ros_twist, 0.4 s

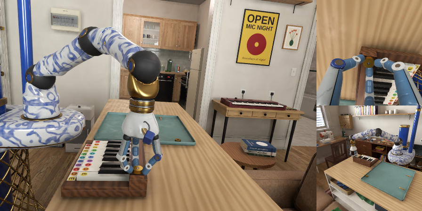R 462 -457 939, 0 -1 -100, -93 37 0, 23, tips 0 -20 147, 9 16 145, -17 10 147. Base. Camera 431 -933 1209, 14 97 -22, 99 -13 8

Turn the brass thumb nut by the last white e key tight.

twist: {linear: {x: 0.000, y: -0.001, z: 0.001}, angular: {x: 0.00, y: 0.00, z: 0.00}}
gripper: {position: 0.026}
thumb: {thumb_x: 0.000, thumb_y: -0.005, thumb_z: -0.001}
index: {index_x: 0.005, index_y: 0.001, index_z: -0.001}
middle: {middle_x: -0.004, middle_y: 0.003, middle_z: -0.001}
cmd_vel: {linear: {x: 0.000, y: 0.000}, angular: {z: 0.000}}
